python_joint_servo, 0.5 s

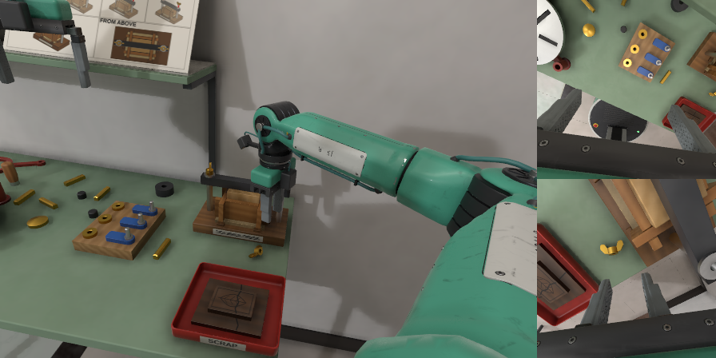R joints 80 55 -82 93 -96 94 -11, 615 -370 124, -4 -5 -100, 75 -66 0, 38. L joints 115 13 -100 64 114 -97 50, 684 46 374, 0 0 -100, 0 -100 0, 110. Torso joints 593. Camera 119 -240 503, 84 -19 -50, -17 -98 10
right.servo_j([1.404, 0.963, -1.433, 1.622, -1.684, 1.634, -0.197])
right.gripper.move(0.038)
left.servo_j([2.002, 0.221, -1.751, 1.114, 1.981, -1.685, 0.880])
left.gripper.move(0.110)
torso.move(0.593)

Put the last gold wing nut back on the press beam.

right.servo_j([1.404, 0.927, -1.505, 1.634, -1.703, 1.625, -0.865])
left.servo_j([2.003, 0.220, -1.750, 1.112, 1.982, -1.687, 0.880])
torso.move(0.592)
